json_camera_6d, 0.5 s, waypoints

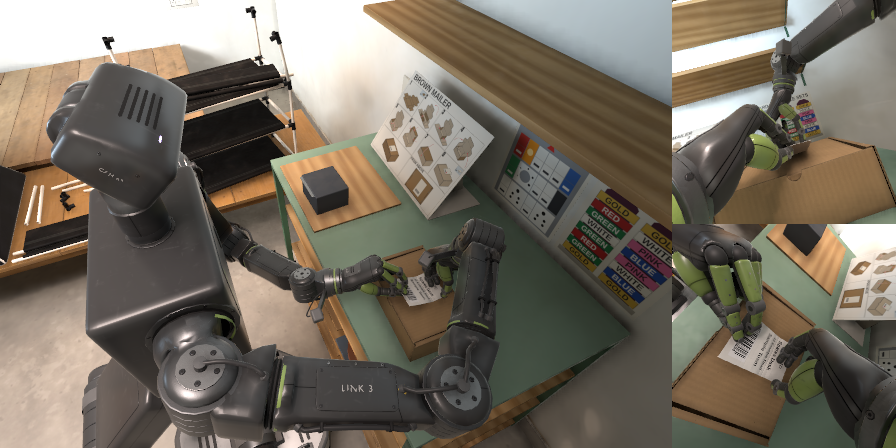R 239 146 858, 11 84 53, -31 -48 82, 26, tips 15 24 124, 23 64 124, 6 66 124, -10 40 66, -22 39 59. L 150 149 837, 88 40 25, -47 75 46, 0, tips 15 -39 124, 23 -49 125, 6 -52 125, -10 -43 56, -22 -42 50. Base. Camera 1611, -1 -68 -74
{"right": {"position": [0.239, 0.146, 0.858], "rotation": [-0.945, 0.251, -0.211, -0.311, -0.478, 0.822], "gripper": 0.026, "thumb": [0.015, 0.024, 0.124], "index": [0.023, 0.064, 0.124], "middle": [0.006, 0.066, 0.124], "ring": [-0.010, 0.040, 0.066], "little": [-0.022, 0.039, 0.059]}, "left": {"position": [0.150, 0.149, 0.837], "rotation": [-0.001, 0.522, -0.853, -0.474, 0.751, 0.460], "gripper": 0.000, "thumb": [0.015, -0.039, 0.124], "index": [0.023, -0.049, 0.125], "middle": [0.006, -0.052, 0.125], "ring": [-0.010, -0.043, 0.056], "little": [-0.022, -0.042, 0.050]}, "base": [0.000, 0.000, 0.000]}

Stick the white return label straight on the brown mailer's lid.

{"right": {"position": [0.240, 0.154, 0.862], "rotation": [-0.945, 0.247, -0.214, -0.310, -0.469, 0.827], "gripper": 0.034, "thumb": [0.015, 0.024, 0.124], "index": [0.024, 0.074, 0.127], "middle": [0.006, 0.072, 0.126], "ring": [-0.010, 0.040, 0.067], "little": [-0.021, 0.039, 0.059]}, "left": {"position": [0.149, 0.149, 0.837], "rotation": [-0.001, 0.523, -0.852, -0.475, 0.750, 0.461], "gripper": 0.000, "thumb": [0.017, -0.049, 0.121], "index": [0.022, -0.044, 0.124], "middle": [0.006, -0.050, 0.124], "ring": [-0.010, -0.043, 0.056], "little": [-0.021, -0.041, 0.051]}, "base": [0.000, 0.000, 0.000]}
